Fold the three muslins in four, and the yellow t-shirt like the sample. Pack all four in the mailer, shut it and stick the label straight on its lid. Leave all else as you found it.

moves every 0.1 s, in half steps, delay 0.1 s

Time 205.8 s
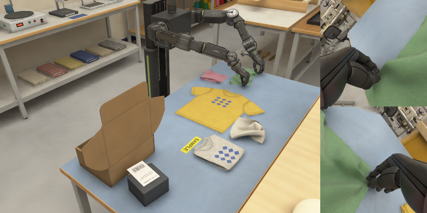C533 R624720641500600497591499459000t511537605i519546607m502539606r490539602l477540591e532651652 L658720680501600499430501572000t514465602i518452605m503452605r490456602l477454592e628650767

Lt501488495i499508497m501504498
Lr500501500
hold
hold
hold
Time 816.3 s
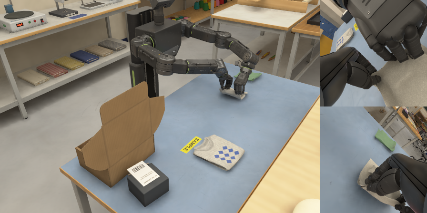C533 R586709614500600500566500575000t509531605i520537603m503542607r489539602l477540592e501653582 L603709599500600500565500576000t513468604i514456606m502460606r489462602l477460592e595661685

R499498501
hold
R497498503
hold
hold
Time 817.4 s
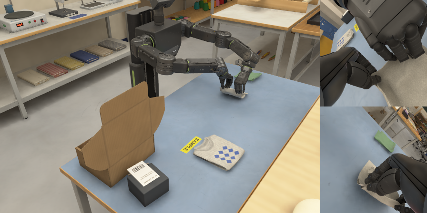C533 R587707615501600500565500576000t510531605i521537604m503542607r489539602l477540592e501653582 L604707600500600500566500575000t513467604i514456606m502460606r489462602l477460592e595661685

R512452522 L509452522
R513442526 L513440526
R515436527 L513434529e515466522
R513432529 L513432532e513464523
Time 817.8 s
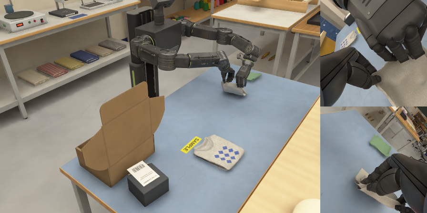C533 R589698618500600500566500575000t510531605i521537604m503542607r489539602l477540592e503648584 L606699603500600500566500575000t513467604i514456606m502460606r489462602l477460592e598657688

R513432532 L509430533e513462523
R507432534 L506430536e513458526
R504432537 L503432538e513456529
R499434540 L499432540501498501500e512456533
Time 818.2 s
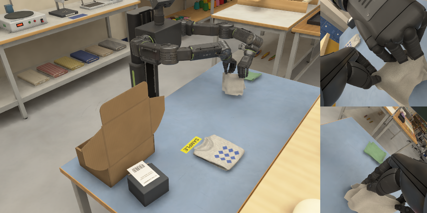C533 R592686624500600500566500575000t510531605i521537604m503542607r489539602l477540592e506641586 L608686609500600500566500575000t513468604i514456606m502460606r489462602l477460592e601650694

R496434539 L496432539e509452533
R490434536 L492434538500500500500e506454536
R486432535 L486434535497500497500
R483432532 L482432533495500494500
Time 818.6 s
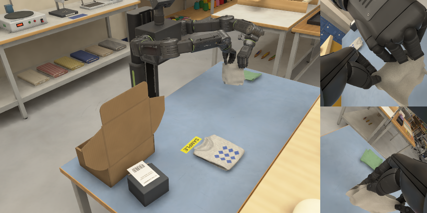C533 R591674630500600500566500575000t510531605i521537604m503542607r489539602l477540592e507635589 L607674616500600500565500576000t513468604i514456606m502460606r489462602l477460592e603641701

R481432532 L479432533493500493500
R478432532e494460511 L476434533493500493500
R475436532 L473434533493500493500
R475440529 L474438530493500493500
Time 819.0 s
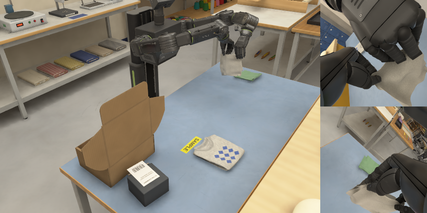C533 R588662636500600500566500575000t510531605i521537604m503542607r489539602l477540592e506628590 L604662621505600495565500576000t513468604i514456606m502460606r489462602l477460592e605635709

R475446526 L474446527493500493500
R479454522 L478456521496500493500
R482466516 L482466516
R488480508 L488480511499500499500e497486506
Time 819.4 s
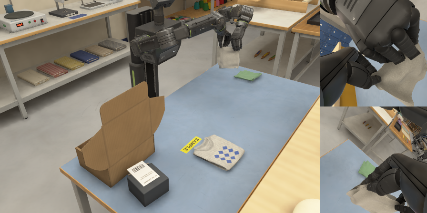C533 R584653641500600500566500575000t510531605i521537604m503542607r489539602l477540592e504622592 L600653626510599492565500576000t513468604i514456606m502460606r489462602l477460592e605630716

L493490504
hold
R499498501
hold
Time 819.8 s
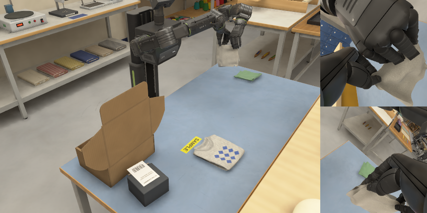C533 R583651641500600501566500575000t510531605i521537604m503542607r489539602l477540592e503621592 L599651626510599491565500576000t513468604i514456606m502460606r489462602l477460592e604628717

hold
hold
hold
L497500500
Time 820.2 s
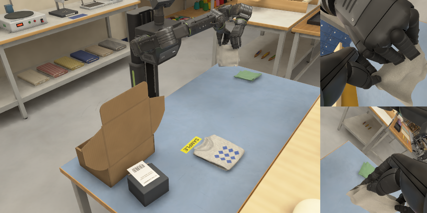C533 R583651641500600501566500575000t510531605i521537604m503542607r489539602l477540592e504621592 L599651626510599491565500576000t513468604i514456606m502460606r489462602l477460592e604628717

hold
hold
L497498500
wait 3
B499497500
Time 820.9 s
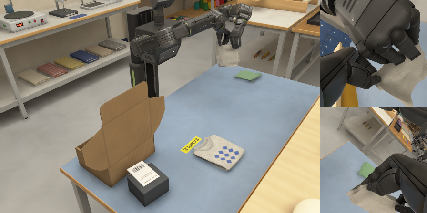C533 R583651641500600501566500575000t510531605i521537604m503542607r489539602l477540592e504621592 L599651626510599491565500576000t513468604i514456606m502460606r489462602l477460592e604628717

B498489500
B496479500
B494469500
B493460499
